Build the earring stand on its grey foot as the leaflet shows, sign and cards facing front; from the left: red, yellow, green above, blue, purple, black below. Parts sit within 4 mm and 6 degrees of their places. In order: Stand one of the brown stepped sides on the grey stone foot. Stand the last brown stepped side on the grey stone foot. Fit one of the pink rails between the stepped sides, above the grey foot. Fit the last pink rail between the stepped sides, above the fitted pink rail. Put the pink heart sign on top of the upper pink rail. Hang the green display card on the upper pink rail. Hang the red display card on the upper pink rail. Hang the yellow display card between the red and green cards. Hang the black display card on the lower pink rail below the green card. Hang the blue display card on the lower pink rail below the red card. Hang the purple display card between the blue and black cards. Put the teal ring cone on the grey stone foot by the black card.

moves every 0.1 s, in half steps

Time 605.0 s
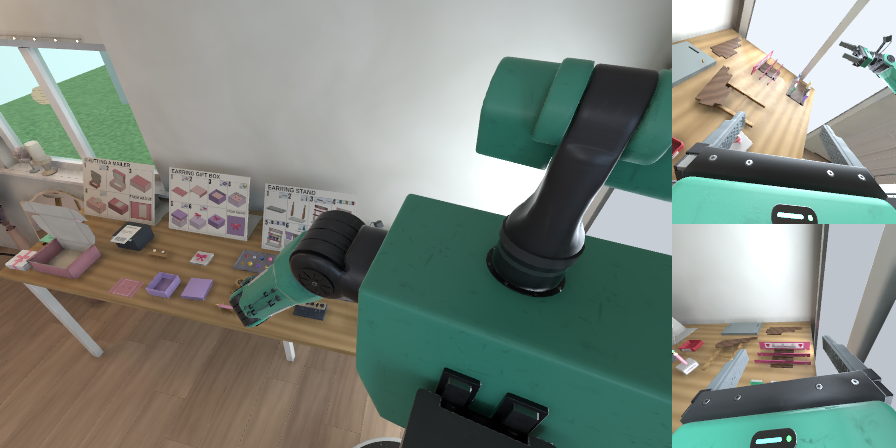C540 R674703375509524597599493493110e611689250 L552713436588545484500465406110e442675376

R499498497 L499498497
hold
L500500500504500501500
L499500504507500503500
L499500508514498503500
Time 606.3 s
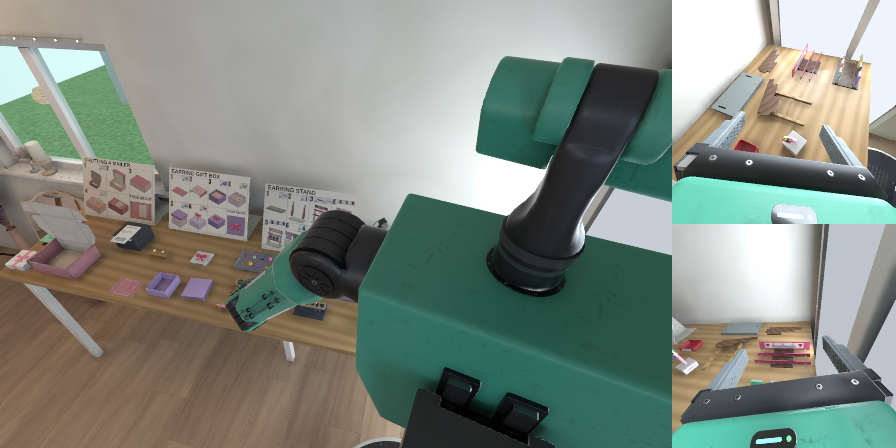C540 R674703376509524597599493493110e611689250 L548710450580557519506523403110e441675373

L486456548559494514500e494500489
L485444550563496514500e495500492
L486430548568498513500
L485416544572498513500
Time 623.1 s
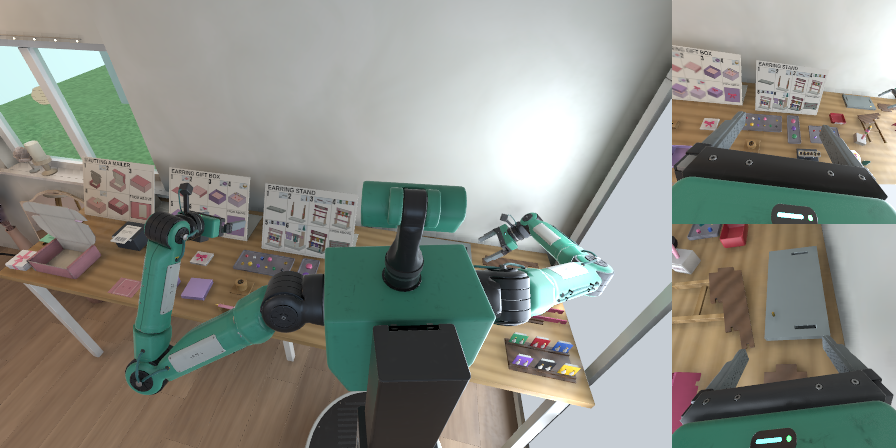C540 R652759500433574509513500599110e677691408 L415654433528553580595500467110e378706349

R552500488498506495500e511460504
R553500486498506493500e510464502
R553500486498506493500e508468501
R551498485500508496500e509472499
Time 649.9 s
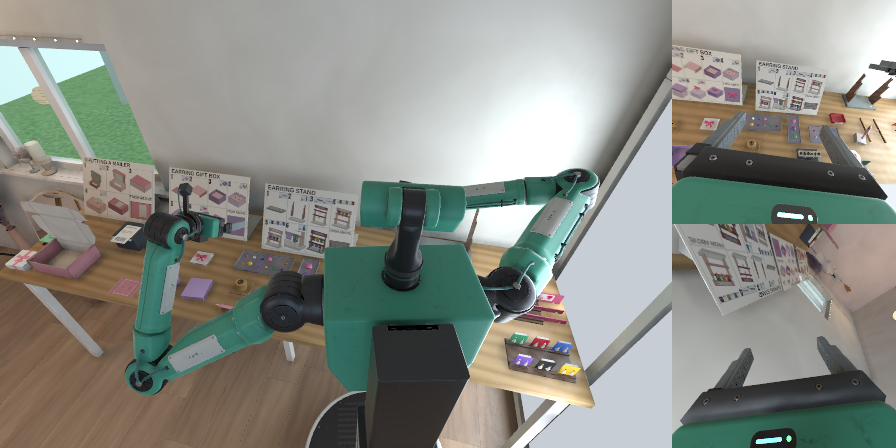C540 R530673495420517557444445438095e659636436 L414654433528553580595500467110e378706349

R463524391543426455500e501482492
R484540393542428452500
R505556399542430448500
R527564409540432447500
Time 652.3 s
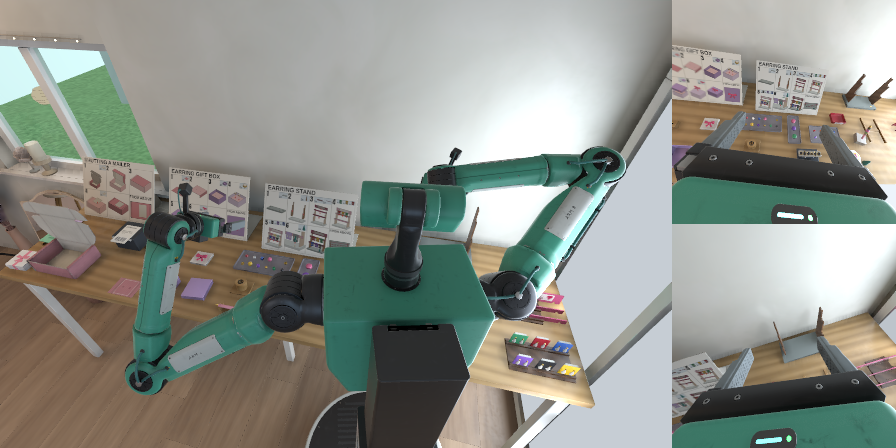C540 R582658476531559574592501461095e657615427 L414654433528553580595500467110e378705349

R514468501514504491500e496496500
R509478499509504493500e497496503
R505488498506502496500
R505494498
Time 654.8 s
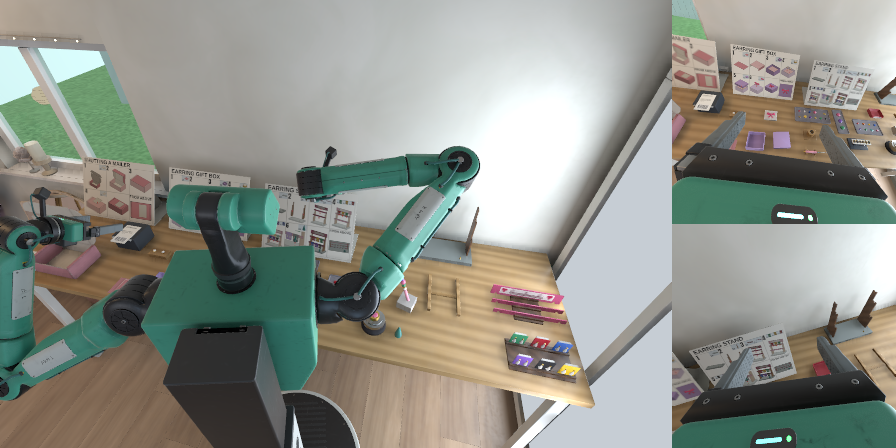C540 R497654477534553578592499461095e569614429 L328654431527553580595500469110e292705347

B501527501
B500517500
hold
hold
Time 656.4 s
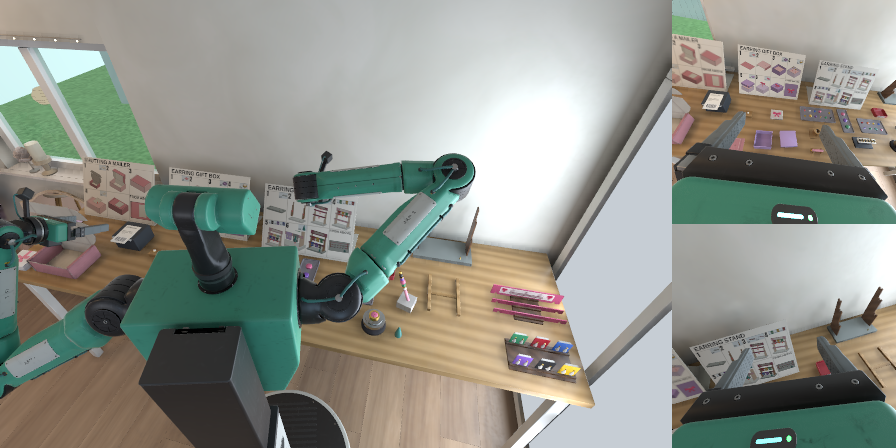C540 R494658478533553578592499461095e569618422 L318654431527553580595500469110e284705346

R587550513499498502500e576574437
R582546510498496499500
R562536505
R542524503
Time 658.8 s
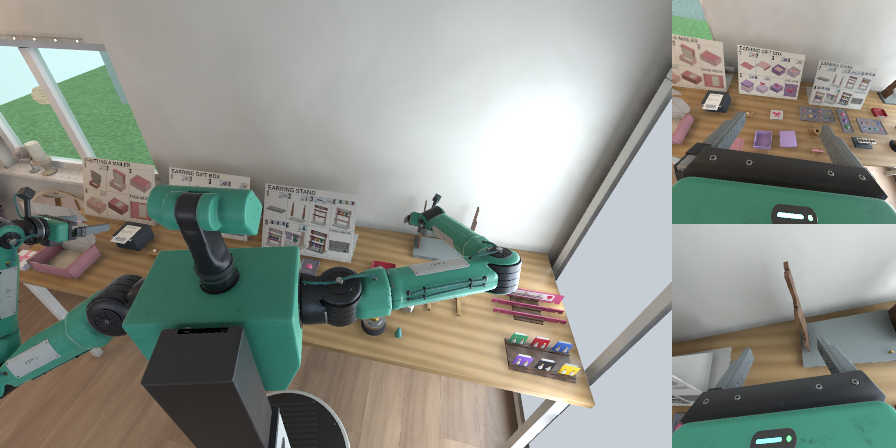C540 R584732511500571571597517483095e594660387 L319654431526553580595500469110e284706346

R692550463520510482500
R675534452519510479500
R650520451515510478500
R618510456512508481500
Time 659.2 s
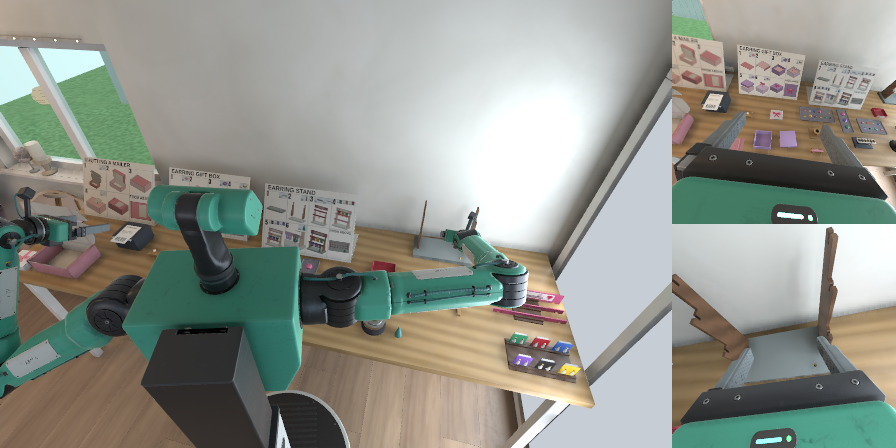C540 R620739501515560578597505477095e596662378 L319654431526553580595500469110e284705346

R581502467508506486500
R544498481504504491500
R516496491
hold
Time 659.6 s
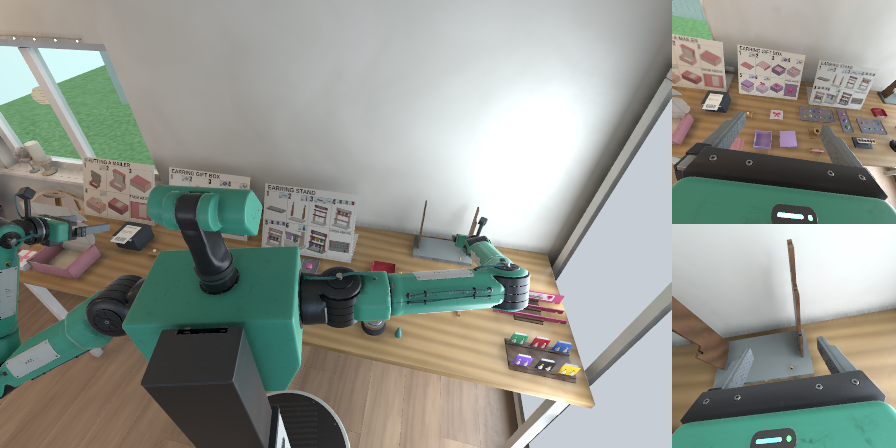C540 R628740498520558579597500476095e596662376 L319654431526553580595500469110e284705346

hold
hold
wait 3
R496496499
hold
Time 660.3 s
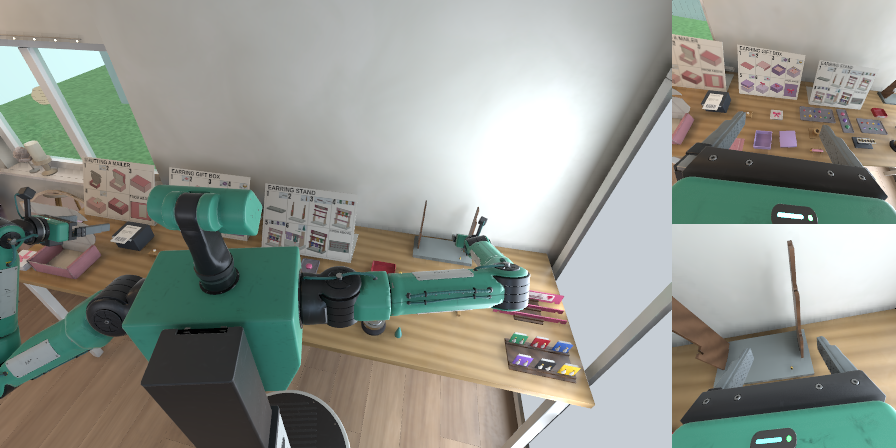C540 R628739498520558579597500476095e596662376 L319654431526553580595500469110e284705346

hold
R501520498500500500460
R501542498500500500460
R498540499500500500460
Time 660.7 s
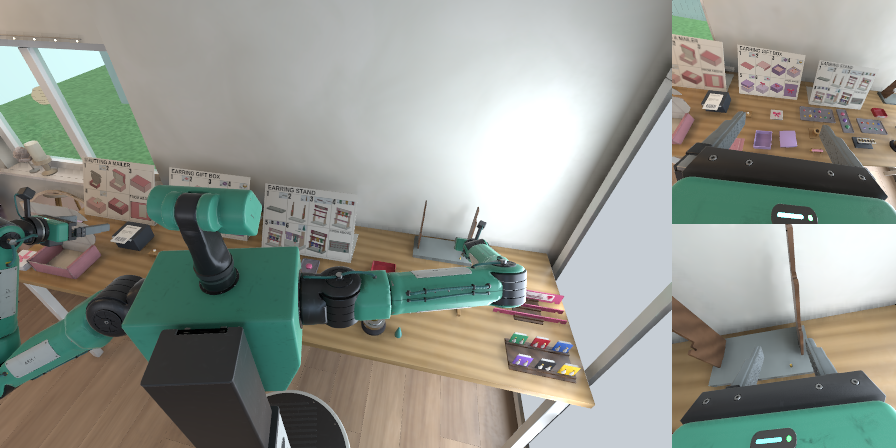C540 R628745498519558579597500476052e596663378 L319654431526553580595500469110e284705346

R498528499501500498461e497512514
R499522497e499522504 Le499500504
R497524497e497524503
R498530495e496528505
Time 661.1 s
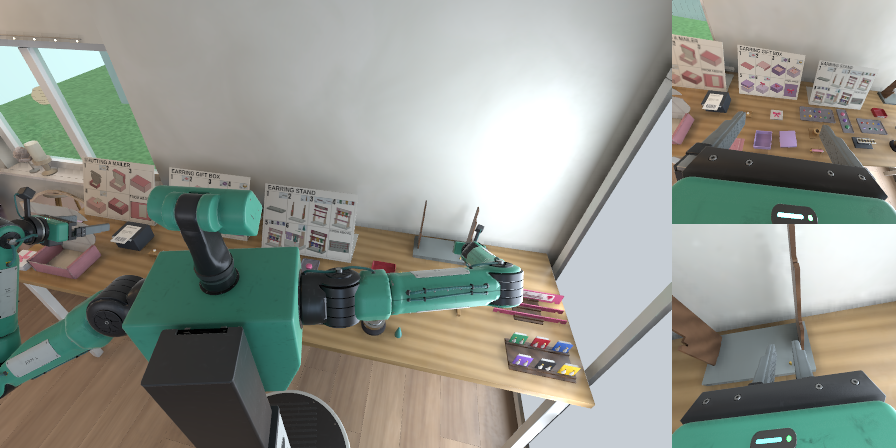C540 R628749498520557579597499476024e595665380 L319654431526553580595500469110e284706347

R499538497e495536502
R501544496e495542502
R502536494e496536500
R502518494
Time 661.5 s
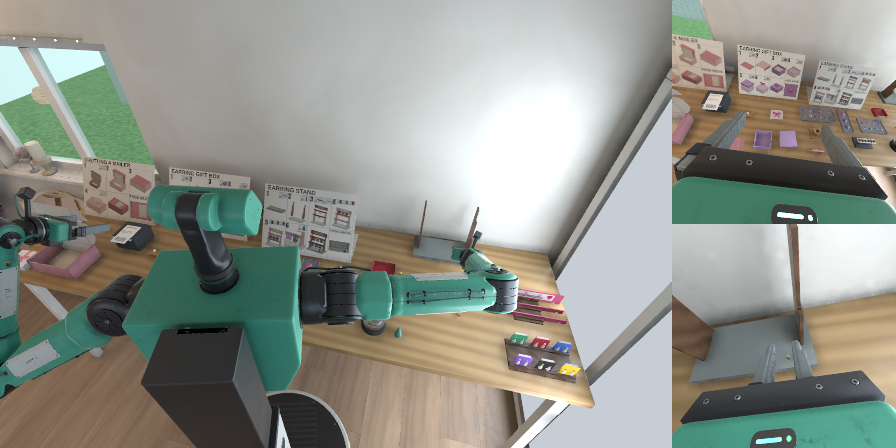C540 R628757498520558579597499476024e595672381 L319654431526553580595500469110e284706347

R499500497502500501500
hold
hold
R500500500
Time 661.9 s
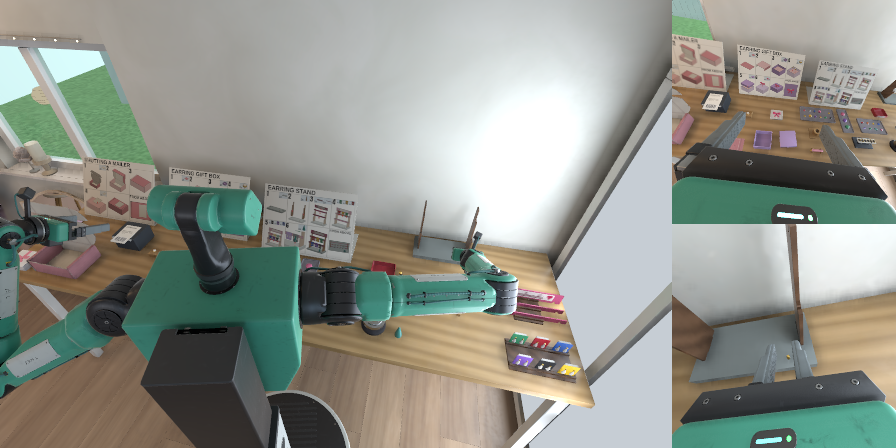C540 R628757498520557580597500476024e595673380 L319654431526553580595500469110e284706347

R502516505497500501500
R504530512
R505534515
R503536508
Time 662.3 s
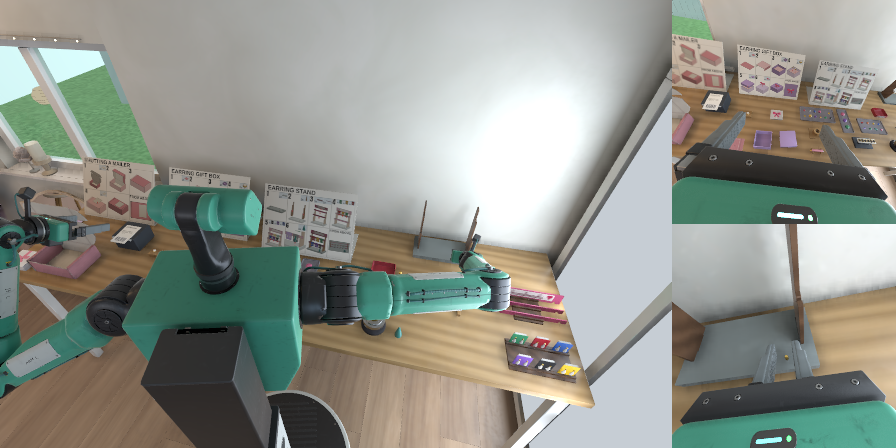C540 R629764500519558579597500476024e593677385 L319654431526554580595500469110e284706347

R502526505
R500522500
R501510498
hold
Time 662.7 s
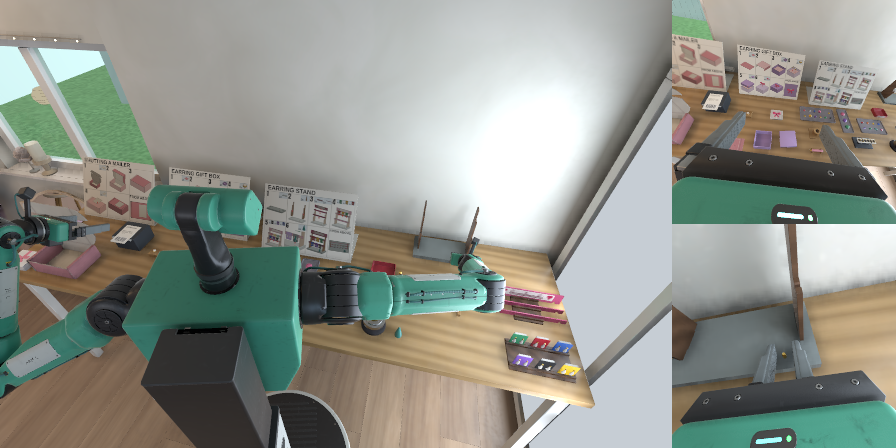C540 R629768501519558579597500476024e592681387 L319654431526553580595500469110e284706347

R499498497
R499498497500500500476
hold
hold
hold
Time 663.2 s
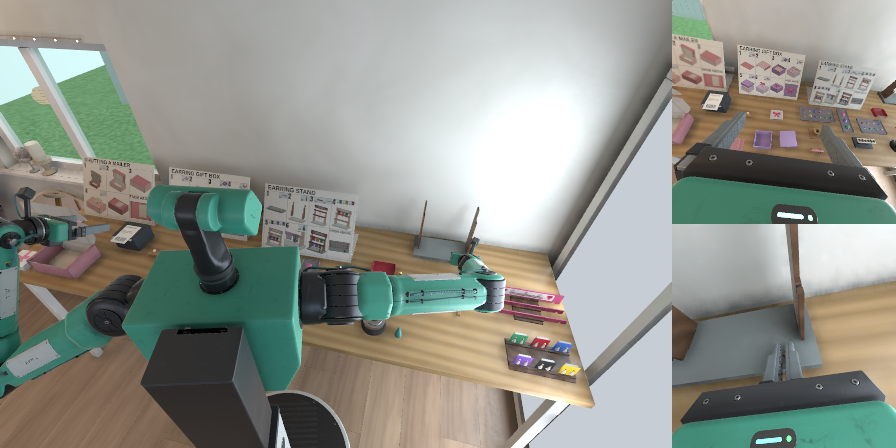C540 R629768501519558579597500476006e592681387 L319654431526553580595500469110e284706347

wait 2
R506498490
R513498484
R519498478
R522498476
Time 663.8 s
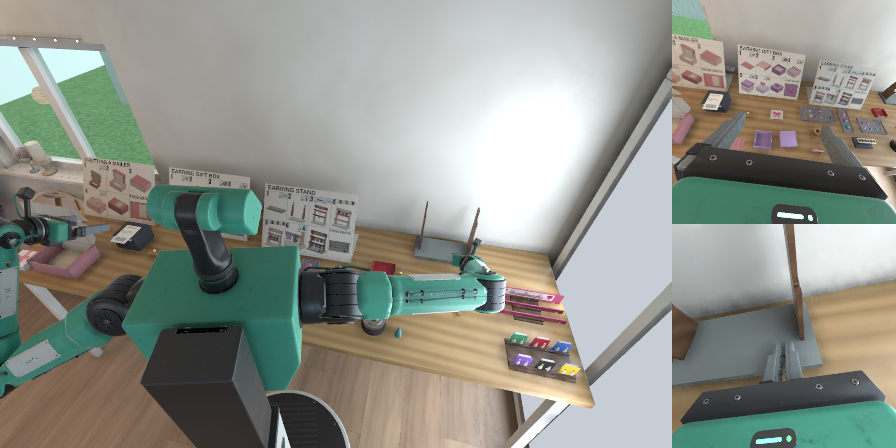C540 R630768500519558579597501477006e592681386 L319654431526554580595500469110e284706347

R522498476
R521498478
R519498479e503490499
R518498481e502486501
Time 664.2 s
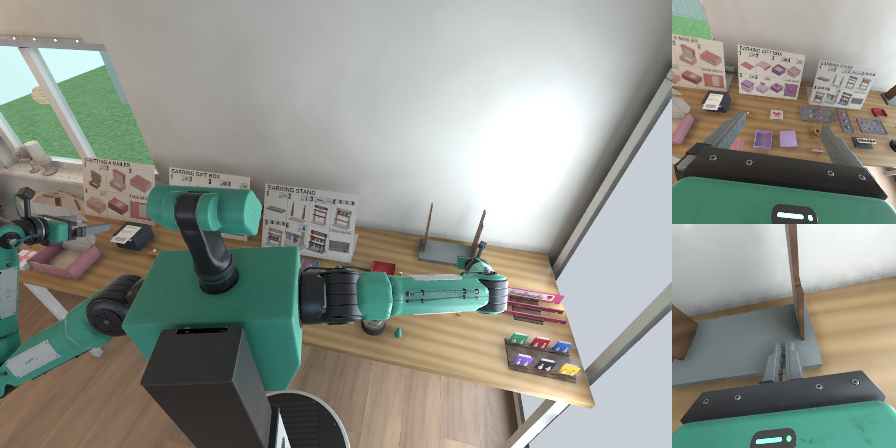C540 R635768496519558579597501477006e593679385 L319654431526553580595500469110e284706347

R512498485
R508498490498502499518
hold
hold
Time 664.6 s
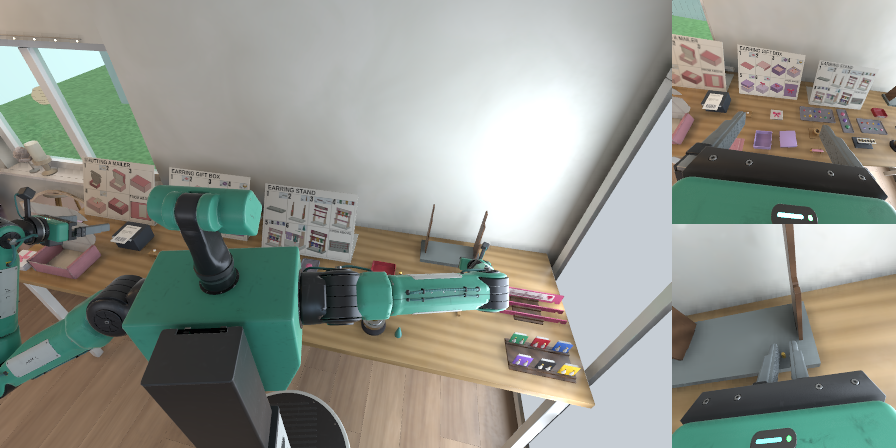C540 R637768494519558579597500476024e593678385 L319654431526553580595500469110e284706347

hold
hold
hold
hold
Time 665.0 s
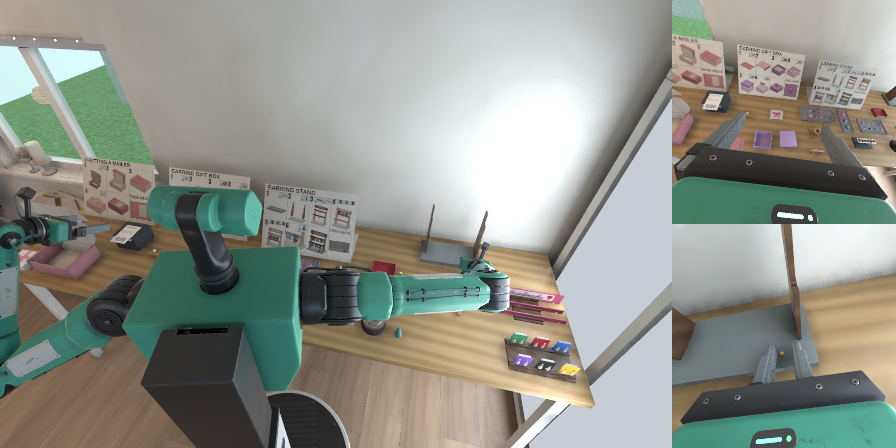C540 R637768494520558579597500476024e593678385 L319654431526553580595500469110e284706347

R497478492
R494454483
R495430468
R492424460
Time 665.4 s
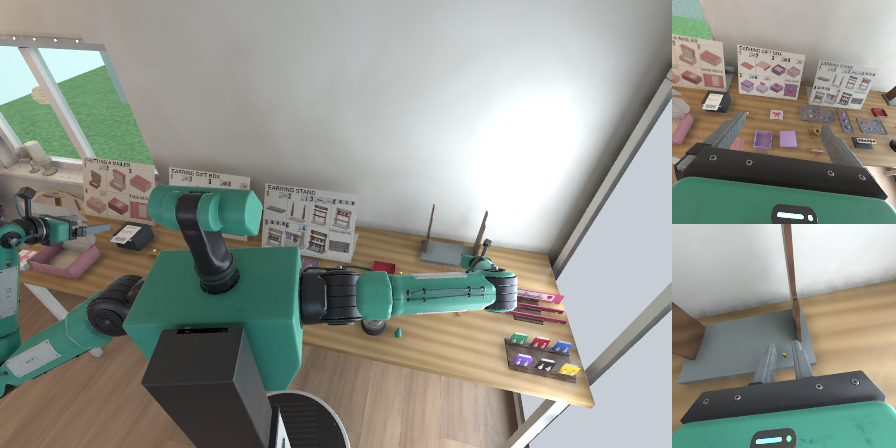C540 R636759491520558579597500476024e595671380 L319654431526554580595500469110e284706347

R496442466499504502500
R499468476499506502500
R503482482499506502500
R505484483499506502500
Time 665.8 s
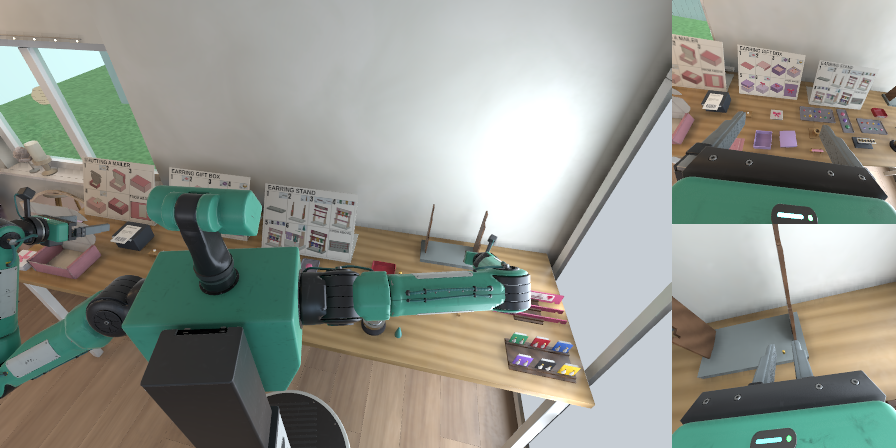C540 R636751485522559577596501472024e596662374 L319654431526553580595500469110e284706347

R505482483499506502500
R504480480499506502500
R503480482499506502500
R505482483499506502491e501496477 Le501500498
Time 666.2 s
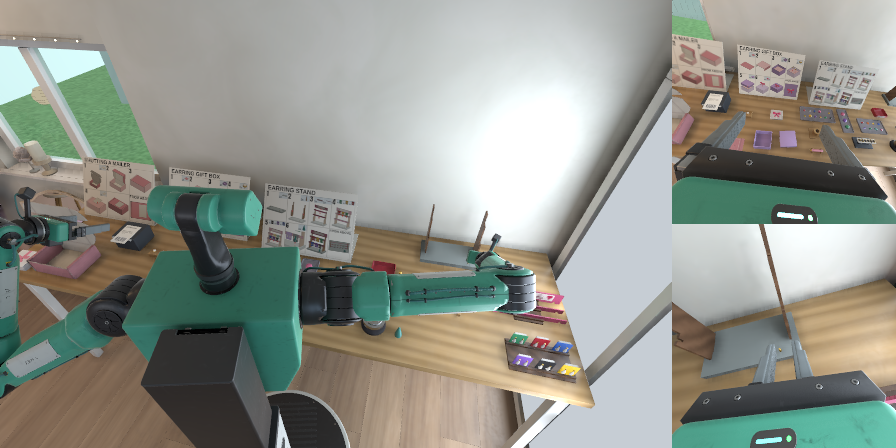C540 R637747482524560576595502468024e596658371 L319654431526553580595500469110e284706347

R507488481499508502500e501506475 Le501502498
R512492479499512504500e501510475
R514496475498516506500e501510477 Le499500504
R513496477499514504500e502504484
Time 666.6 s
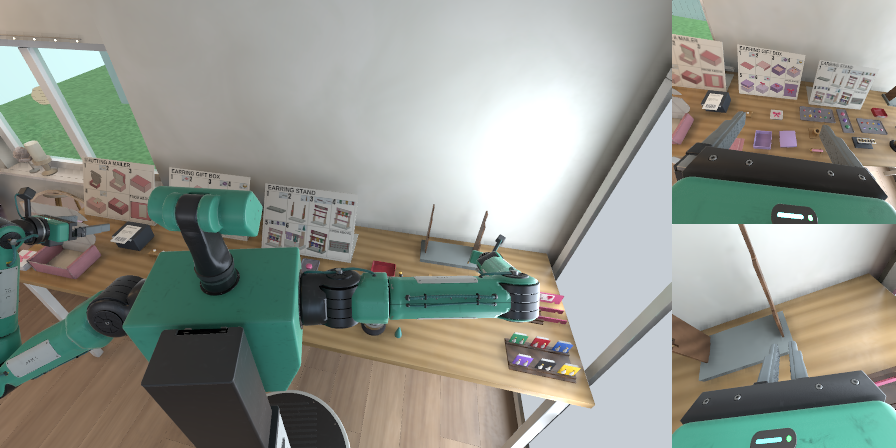C540 R640746477529562573591505460015e596660366 L319654431526553580595500469110e284706347

R516494481499514504500e502500490
R522498472495520507500e501500487
R530498462494528510500
R534498455494534510500
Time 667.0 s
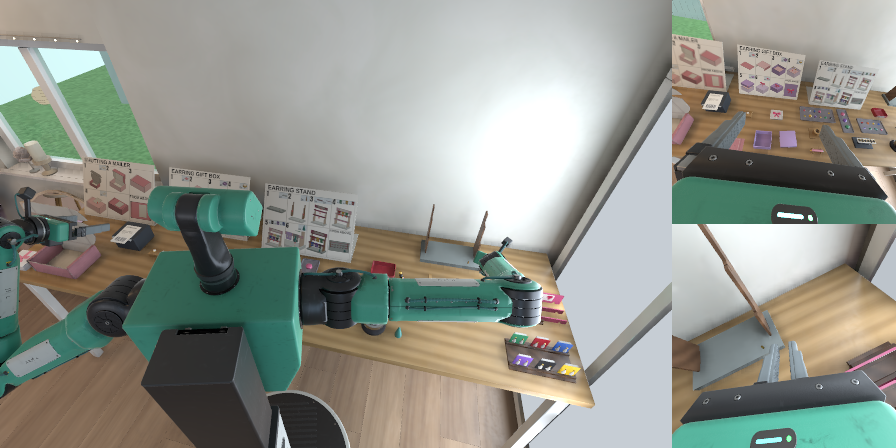C540 R645746471536566566584508446015e596659363 L319654431526553580595500469110e284706347

R534496455494536510500
R537496454492536510500
R534498455491534512500
R533498455493534512500
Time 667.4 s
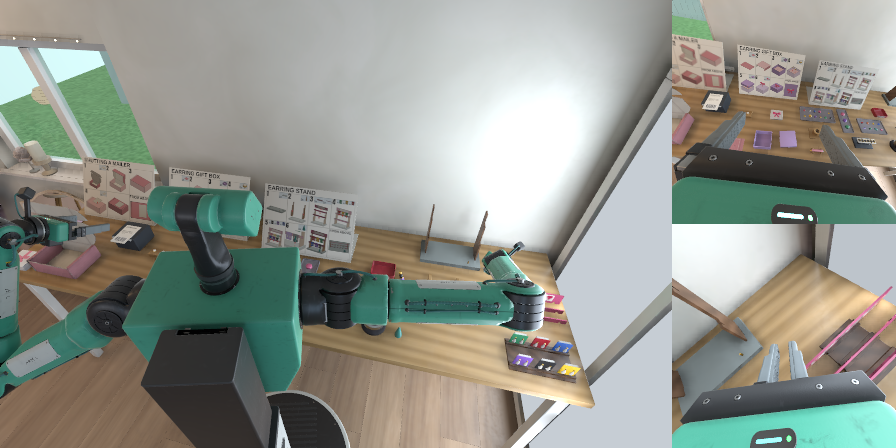C540 R653746462546573551566510425015e596659360 L319654431526553580595500469110e284706347

R533498455494536510500
R533498455494536510500
R533498455493534512500
R533498455491534512500
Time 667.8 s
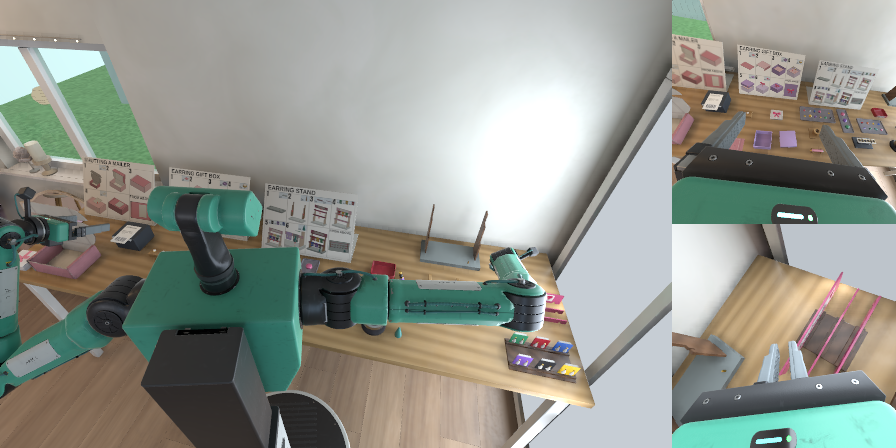C540 R659746453551578536545511412015e596658360 L319654431526553580595500469110e284706347

R533498455492536510500
R531498454494536510500
R531498452494534510500
R531496452492534510500
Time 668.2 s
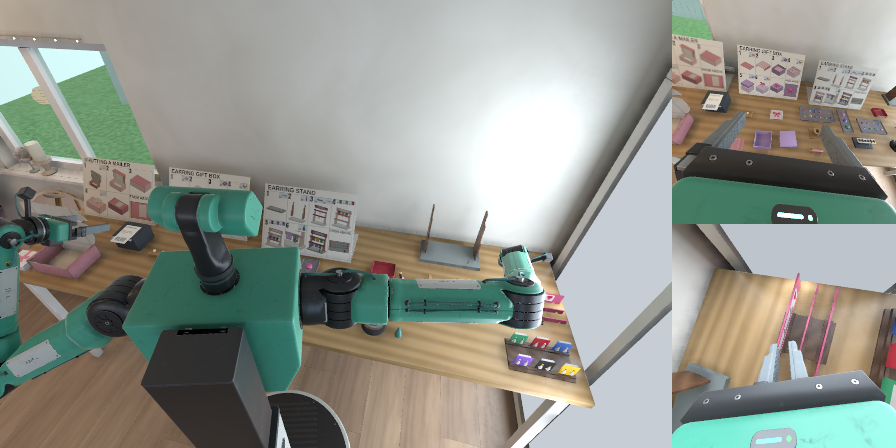C540 R667746442551585516516509402015e596659362 L319654431526553580595500469110e284706347

R531496452491536512500
R529500453493536512500
R529504453494534510500
R528522455495530509500
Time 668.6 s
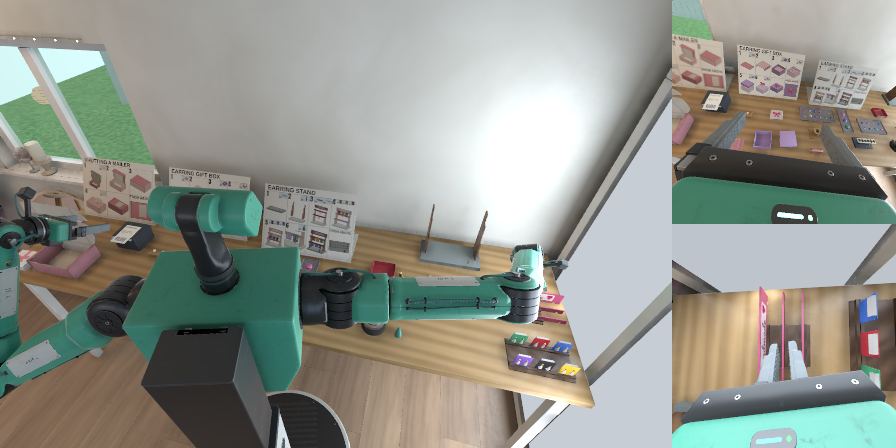C540 R674746432545589498489503401015e596660367 L319654431526553580595500469110e284706347

R523548464495524509500
R514558475496516505500
R504552489
R500530496500502500500
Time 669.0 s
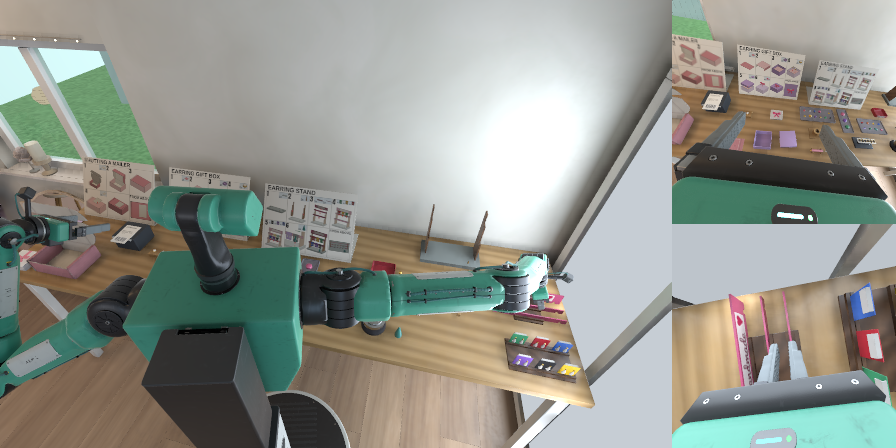C540 R678758427541591490477500403015e596664376 L319654431526554580595500469110e284706347

R499508497
hold
hold
R497514492
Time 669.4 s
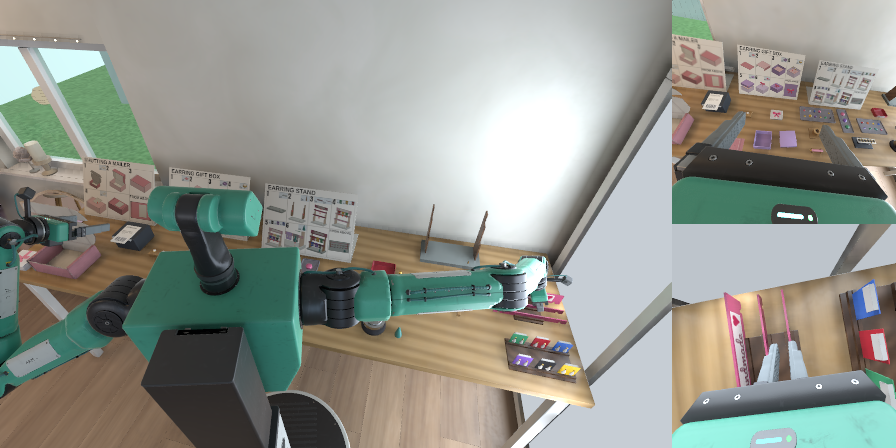C540 R678759427541591490476500403015e596664377 L319654431526553580595500469110e284706347

R495532485498502499500
R496536488
R497530492e500506522
R498524495
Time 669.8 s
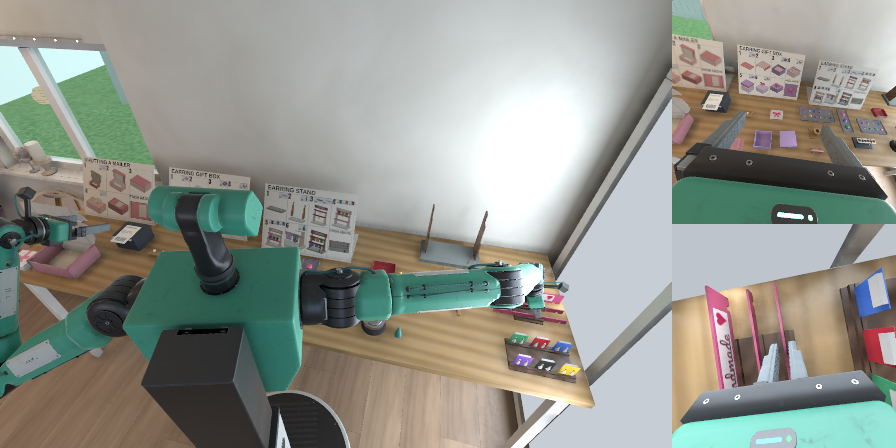C540 R677767424541591489475499403015e595666380 L319654431526553580595500469110e284706347

R498518499
R497510497
R499500497
hold
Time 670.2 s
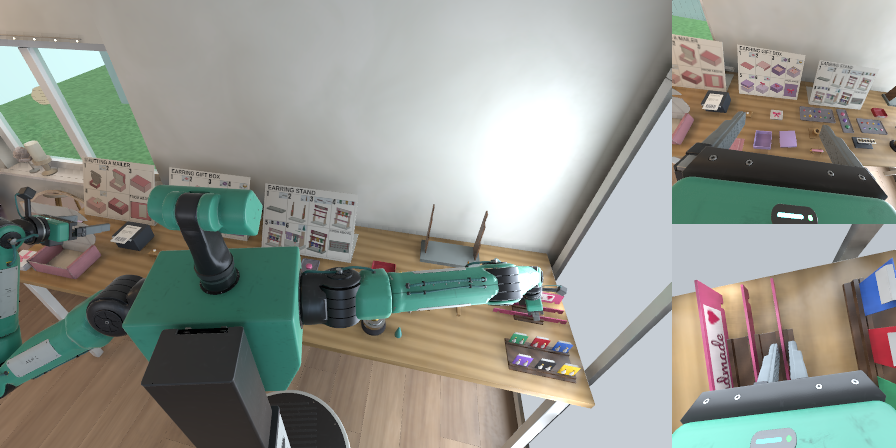C540 R677769424541591489475499403015e595667382 L319654431526553580595500469110e284706347

R499496497500500500485
hold
hold
hold
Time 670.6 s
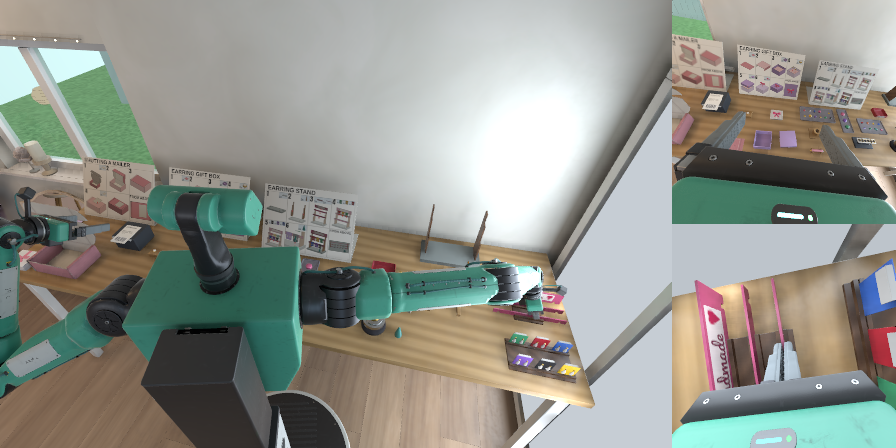C540 R677769424541591489475499403003e595667382 L319654431526553580595500469110e284706347

R498494499
R498482499
R499468497
R499462497
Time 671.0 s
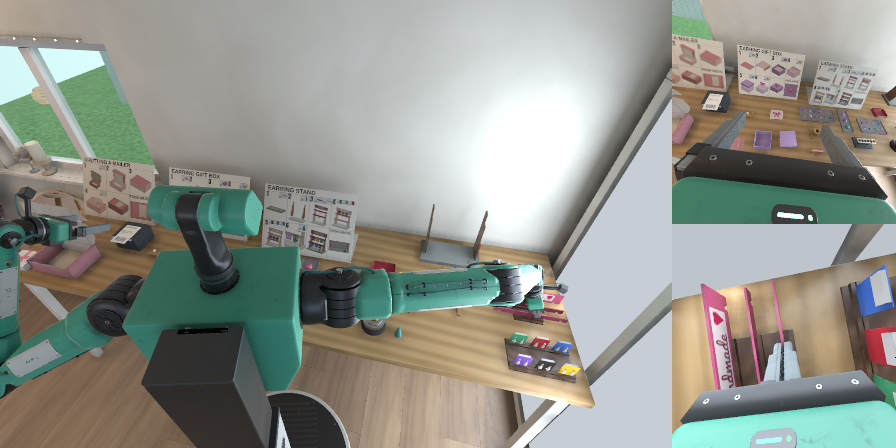C540 R677766424541591489475499403003e595666380 L319654431526553580595500469110e284706347

R498466499
R498478499
hold
hold
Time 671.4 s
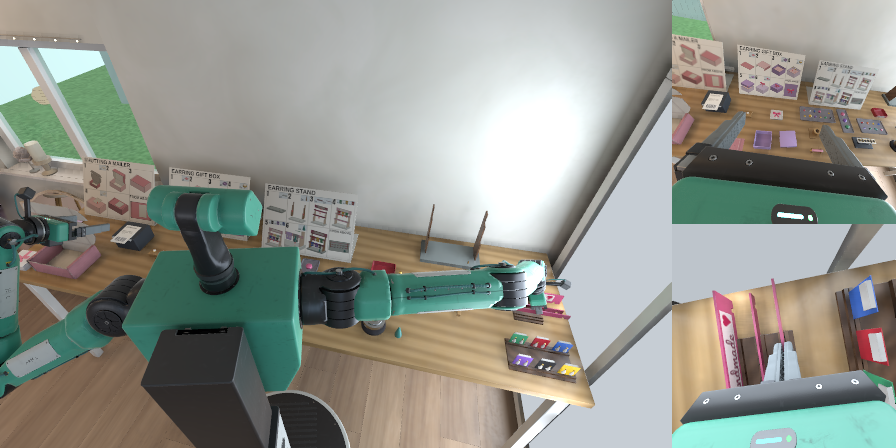C540 R677762424541591489475499403003e596664377 L319654431526553580595500469110e284706347

hold
R497470501
R493440508
R479424526
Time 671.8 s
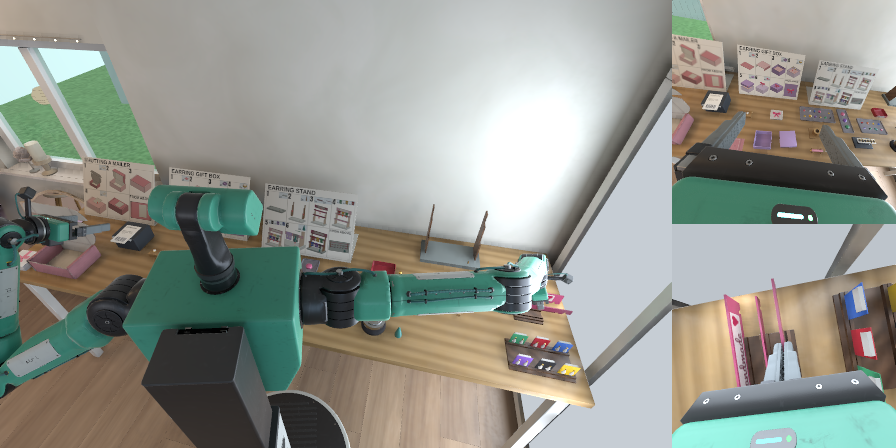C540 R676754426541591489475499403003e596662373 L319654431526553580595500469110e284706347

R463424546
R450440567
R444460579
R440474584
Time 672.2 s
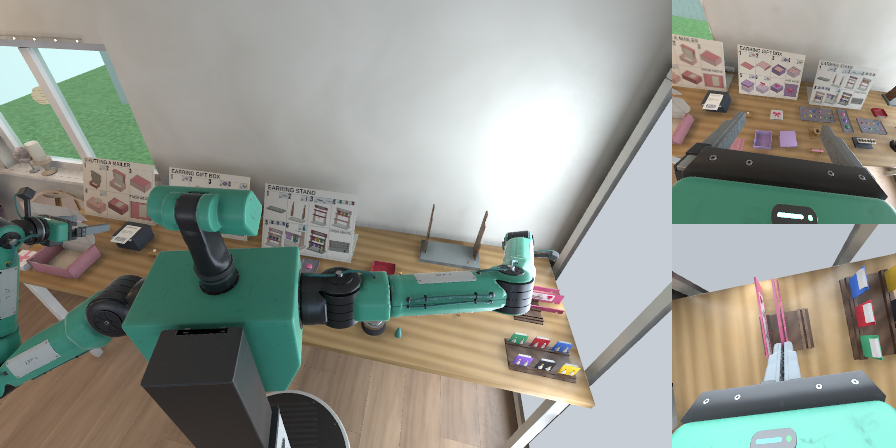C540 R665743442541591489475499403003e596661373 L319654431526553580595500469110e284706347

R438478583
R438478583
R437478585502498501500
R437478585
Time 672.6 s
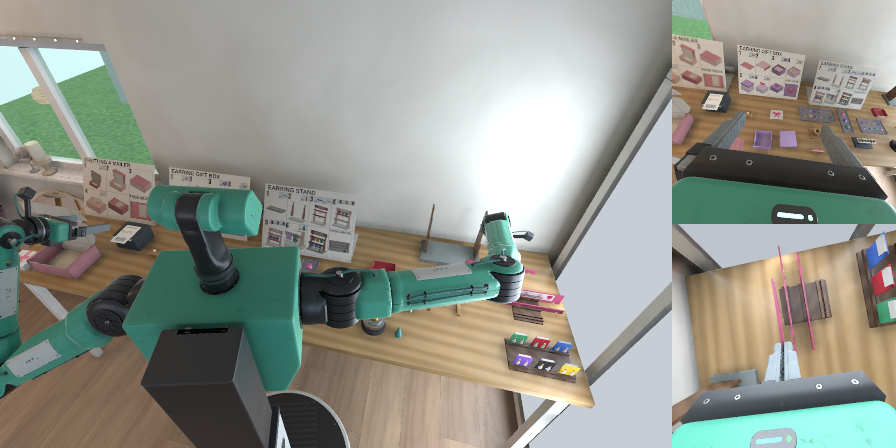C540 R654739458541591489476500403003e595663383 L319654431526553580595500469110e284706347

R438478583e490500558
R438478583e485498565
R438478583
R438480583
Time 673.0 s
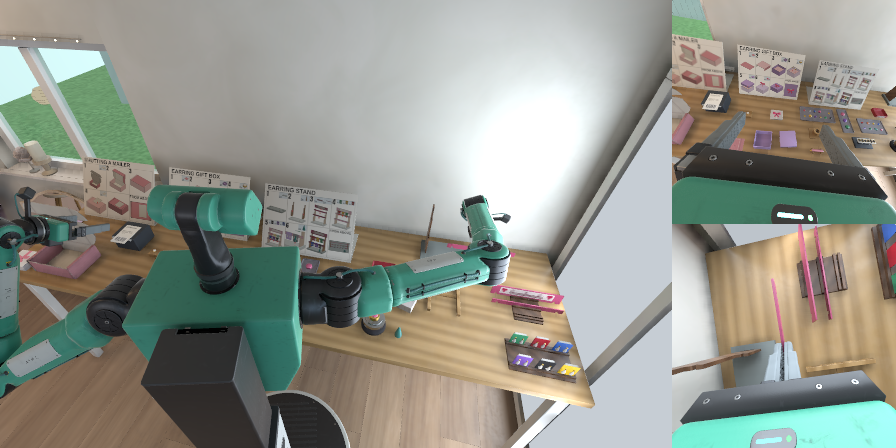C540 R639735479541591490476500403003e592663396 L319654431526553580595500469110e284706347

R438480583
R441486580
R446496578
R459518566501500498500
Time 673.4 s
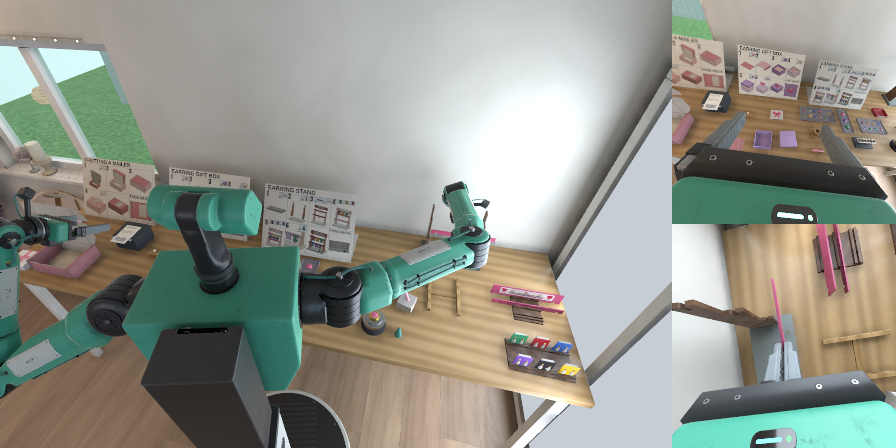C540 R628733495540591490476500403003e586664412 L319654431526553580595500469110e284706347

R474536550
R490542532
R497538518
R500522506
